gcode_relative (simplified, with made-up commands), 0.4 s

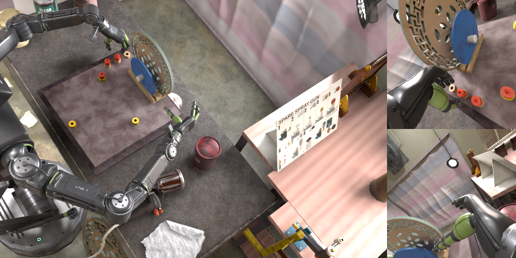R 663 -250 1073, 39 89 -24, 92 -38 9, 96, tips 15 -12 123, 21 106 124, 4 106 125, -13 107 122, -28 104 102. L 633 194 967, 0 1 -100, -78 62 0, 43, tips 15 -18 125, 21 -75 125, 4 -76 125, -12 -76 122, -27 -78 109. Base. Camera 39 -782 2452, 39 27 -88, 79 -59 17

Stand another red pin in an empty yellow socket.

T2 G91 G1 X1.0 Y0.3 Z-2.7 A-0.3 B0.3 C0.1 S42.7
